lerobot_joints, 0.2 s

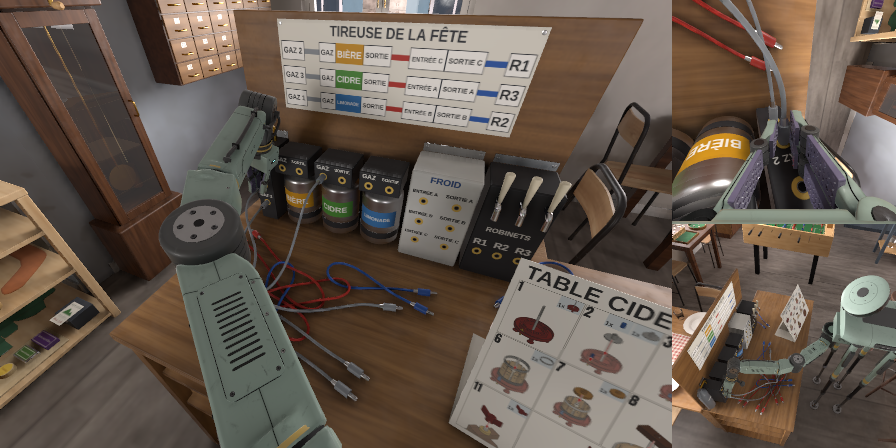R joints -61 100 86 44 -80 -85 19, 801 500 136, 18 30 -94, 1 95 30, 15. Torso joints 602. Base. Camera 234 32 563, 72 30 -63, 38 -92 0
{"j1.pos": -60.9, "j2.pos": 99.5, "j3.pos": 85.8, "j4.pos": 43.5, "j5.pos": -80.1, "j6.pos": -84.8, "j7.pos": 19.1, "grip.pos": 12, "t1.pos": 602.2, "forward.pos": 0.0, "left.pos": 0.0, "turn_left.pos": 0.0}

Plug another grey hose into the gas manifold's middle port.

{"j1.pos": -58.2, "j2.pos": 99.3, "j3.pos": 85.8, "j4.pos": 39.6, "j5.pos": -79.6, "j6.pos": -83.4, "j7.pos": 20.4, "grip.pos": 0, "t1.pos": 602.1, "forward.pos": -0.1, "left.pos": 0.0, "turn_left.pos": 0.0}
